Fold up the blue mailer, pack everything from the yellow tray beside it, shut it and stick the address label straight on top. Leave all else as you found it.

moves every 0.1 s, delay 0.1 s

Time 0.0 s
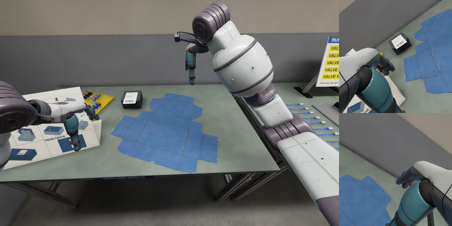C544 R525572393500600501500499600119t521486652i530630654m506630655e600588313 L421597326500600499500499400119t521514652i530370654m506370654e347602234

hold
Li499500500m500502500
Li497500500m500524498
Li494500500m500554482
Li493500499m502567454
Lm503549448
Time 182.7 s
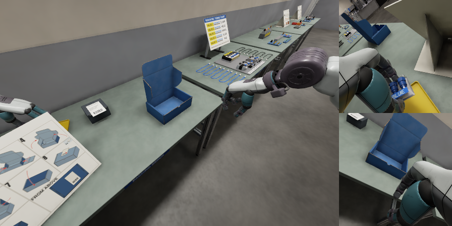C544 R567592350500600500440500580016t521533653i523583655m509555593e667541252 L352610345500600500405500468045t521475653i530410654m506409654e329541232

L549487523500487500500
L549487523501486500500
L547488523501486500500e502496513
L547488523501486499500e503494516
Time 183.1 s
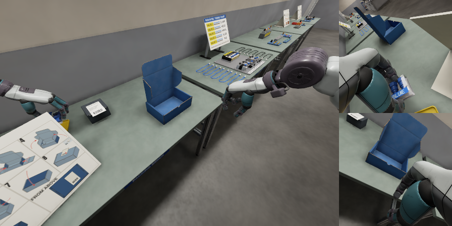C544 R567592350500600500440500580016t521533653i523583655m509555593e667541252 L372605355499600499414499449045t521475653i530410654m506409654e329540237

L547489522501486499500t501488498i499508499m500504499e503495516
L548492518501485499500e504497517
L547494515501484500500e504498516
L547497510501484500500e504495516
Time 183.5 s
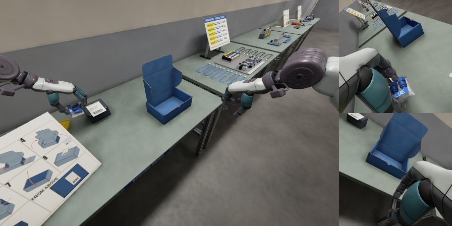C544 R567592350500600500440500580016t521533653i523583655m509555593e667541252 L390602363500600499425499434045t521475653i529409655m506409654e331539243

L547502505501483500500i500508499
L547504502501482500500
L547505500501482499500i500507499
L546506500501482499500t501489498
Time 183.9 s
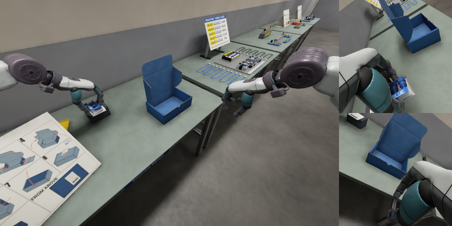C544 R567592350500600500440500580016t521533653i523583655m509555593e667541252 L413602366500600499448499415045t521475653i529409655m506409654e334537253

L546506500501482500500
L546507500501482500500m500503499
L547507499501482500500e518498539
L547506500500482500500
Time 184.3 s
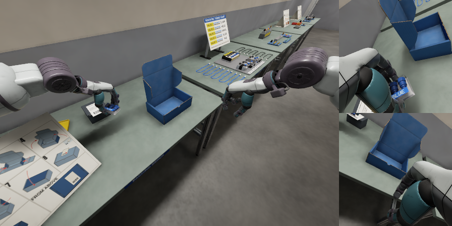C544 R567592350500600500440500580016t521533653i523583655m509555593e667541252 L431604366500600500470500405045t522475653i529409655m506409654e338537263

L546506500500482501500
L546507499500482501500
L547506500500482500500e536502550
L547507500500482500500e540501550
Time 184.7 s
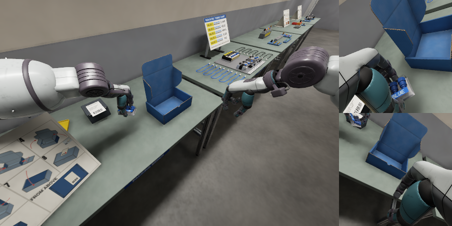C544 R567591350500600500440500580016t521533653i523583655m509555593e667541252 L451606366500600500497500400045t522475653i529409655m506408654e349537283

L547507500500482501500e544503550
L546508501500482501500e549506549
L545506506500483501500e553505546
L543505515500483501500e554505542
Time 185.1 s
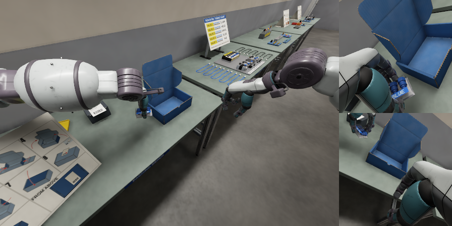C544 R567592350500600500440500580016t521533653i523583655m509555593e667541252 L471610366501600500524500403045t522475653i529409655m506408654e367539304

L541504526499484501500e556505538
L539504533499485501500e557505534
L538503537500485501500e556505529
L537503539501486500500e556506525
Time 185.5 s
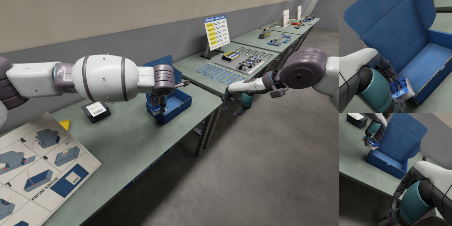C544 R567592350500600500440500580016t521533653i523583655m509555593e667541252 L491612378500600499550499413045t522475653i529409655m506408654e398543324

L536502540501486500500e555505521
L530504540500488500500e551506517
L521505542501492501500e541505511
L512508543501495501500e532504507
